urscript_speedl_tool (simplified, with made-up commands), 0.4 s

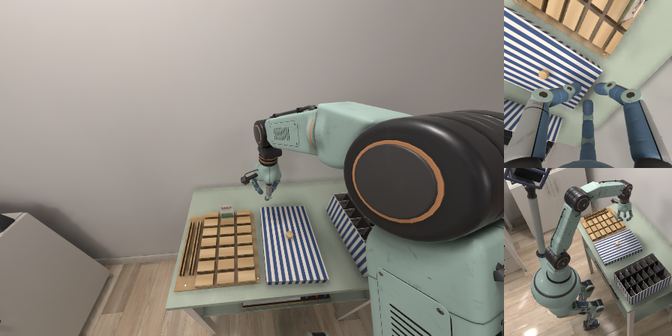R 53 472 423, 1 100 0, -8 0 100, 24, tips 0 -20 147, 17 10 146, -17 10 146. Base. Camera 622, 0 64 77, 100 0 0

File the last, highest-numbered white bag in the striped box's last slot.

speedl(in_tool([0.275, 0.020, 0.012, 0.00, 0.00, 0.00]), a=5)
rq_move(212)
set_thumb([0.000, 0.000, 0.000])
set_index([0.000, 0.000, 0.000])
set_middle([0.000, 0.000, 0.000])
set_base([0.000, 0.000, 0.000])
